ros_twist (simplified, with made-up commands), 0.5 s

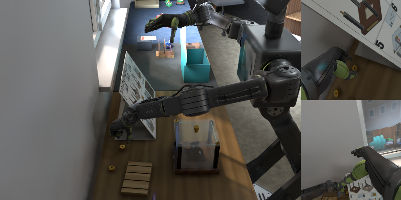R 455 -94 1277, 50 72 -47, 86 -37 35, 96, tips 15 -12 123, 21 106 124, 4 106 125, -13 107 122, -28 104 102. L 624 66 854, -1 0 -100, -79 62 1, 26, tips 15 -18 125, 15 -76 125, 6 -44 75, -10 -40 66, -21 -39 59. Camera 480 1144 1754, 1 -84 -54, -100 0 -2

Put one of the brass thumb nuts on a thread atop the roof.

right_twist: {linear: {x: -0.001, y: 0.001, z: 0.000}, angular: {x: 0.00, y: 0.00, z: 0.00}}
right_gripper: {position: 0.096}
right_thumb: {thumb_x: 0.000, thumb_y: 0.000, thumb_z: 0.000}
right_index: {index_x: 0.000, index_y: 0.000, index_z: 0.000}
right_middle: {middle_x: 0.000, middle_y: 0.000, middle_z: 0.000}
right_ring: {ring_x: 0.000, ring_y: 0.000, ring_z: 0.000}
right_little: {little_x: 0.000, little_y: 0.000, little_z: 0.000}
left_twist: {linear: {x: 0.007, y: -0.007, z: -0.025}, angular: {x: -0.01, y: 0.00, z: 0.03}}
left_gripper: {position: 0.027}
left_thumb: {thumb_x: 0.000, thumb_y: 0.000, thumb_z: 0.000}
left_index: {index_x: 0.000, index_y: 0.000, index_z: 0.000}
left_middle: {middle_x: 0.000, middle_y: 0.000, middle_z: 0.000}
left_ring: {ring_x: 0.000, ring_y: 0.000, ring_z: 0.000}
left_little: {little_x: 0.000, little_y: 0.000, little_z: 0.000}
